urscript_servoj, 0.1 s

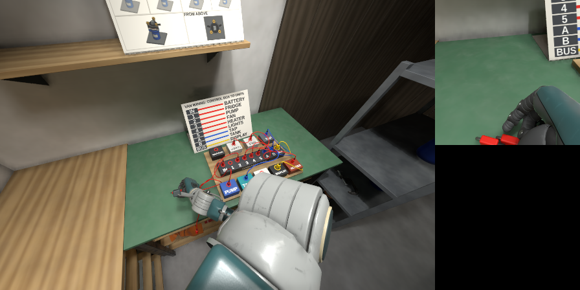R joints -25 12 -5 117 -18 -43 89, 423 -192 835, 52 38 -77, 59 -81 0, 13, tips 15 27 124, 15 66 125, 6 43 74, -10 40 66, -21 39 59. Torso joints 803. Base. Head -54 49. Camera 97 -66 1521, 39 -53 -76, -80 -59 0
servoj([-0.4442, 0.2162, -0.0807, 2.0382, -0.3120, -0.7577, 1.5519])
rq_move(221)
set_thumb([0.015, 0.027, 0.124])
set_index([0.015, 0.066, 0.125])
set_middle([0.006, 0.043, 0.074])
set_ring([-0.010, 0.040, 0.066])
set_little([-0.021, 0.039, 0.059])
set_torso([0.803])
set_base([0.000, 0.000, 0.0000])
set_head([-0.9349, 0.8561])

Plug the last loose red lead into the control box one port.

servoj([-0.4424, 0.2198, -0.0827, 2.0277, -0.3155, -0.7509, 1.5598])
rq_move(220)
set_thumb([0.014, 0.026, 0.124])
set_middle([0.006, 0.043, 0.075])
set_ring([-0.010, 0.041, 0.065])
set_base([0.000, 0.000, -0.0001])
